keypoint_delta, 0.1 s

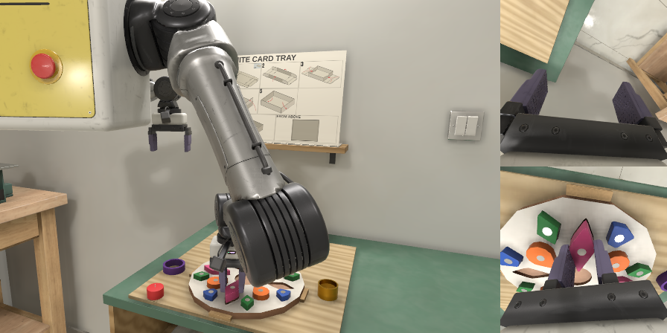R -34 390 683, 0 100 -1, -100 0 5, 29. L -243 124 1010, 0 100 0, -100 0 6, 94. Base. Camera 1290, 0 18 98, 100 -1 0

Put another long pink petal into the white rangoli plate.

R500504500471500502529500498 L500500500
